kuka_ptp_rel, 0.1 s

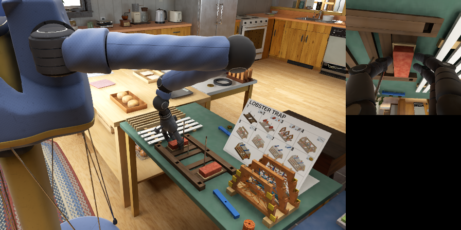R joints 92 21 -126 128 -60 -39 89, 573 -54 820, 33 6 -94, -20 98 0, 55, tips 0 -40 177, 15 38 178, -15 37 178. Torso joints 775. Camera 96 -1127 1575, 35 82 -45, 92 -39 1

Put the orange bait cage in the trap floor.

PTP_REL {A1 1.02, A2 0.10, A3 0.56, A4 0.97, A5 -0.97, A6 0.81, A7 1.08}
GRIP(51.9)
SET_thumb({thumb_x 0.0, thumb_y 1.9, thumb_z -1.0})
SET_index({index_x 0.0, index_y -1.6, index_z -1.0})
SET_middle({middle_x 0.0, middle_y -2.2, middle_z -0.9})
